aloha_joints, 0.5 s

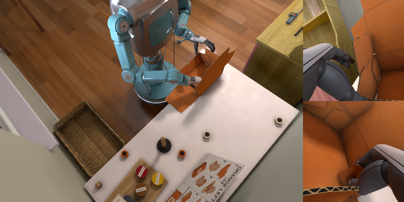R joints 26 19 -27 102 37 -58 -24, 523 -88 826, 26 10 -96, 60 76 24, 0, tips 13 42 122, 22 53 126, 4 53 125. L joints 2 19 -52 130 -58 -79 88, 407 116 881, 64 -11 -76, -70 -51 -51, 93, tips 14 9 124, 21 -99 125, 4 -99 126. Torso joints 292. Base. Camera 863 -659 2021, -37 23 -90, 70 71 -11
[0.028, 0.340, -0.900, 2.274, -1.017, -1.373, 1.543, 0.97, 0.014, 0.009, 0.124, 0.021, -0.099, 0.125, 0.004, -0.099, 0.126, 0.452, 0.327, -0.469, 1.783, 0.648, -1.020, -0.412, 0.00, 0.013, 0.042, 0.122, 0.022, 0.053, 0.126, 0.004, 0.053, 0.125, 0.292, 0.000, 0.000, 0.000]

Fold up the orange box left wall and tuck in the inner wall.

[0.030, 0.337, -0.900, 2.274, -1.016, -1.375, 1.538, 0.92, 0.016, 0.004, 0.125, 0.021, -0.098, 0.125, 0.004, -0.100, 0.126, 0.453, 0.329, -0.470, 1.785, 0.648, -1.019, -0.411, 0.01, 0.019, 0.069, 0.110, 0.019, 0.031, 0.115, 0.005, 0.042, 0.120, 0.292, 0.000, 0.000, 0.000]
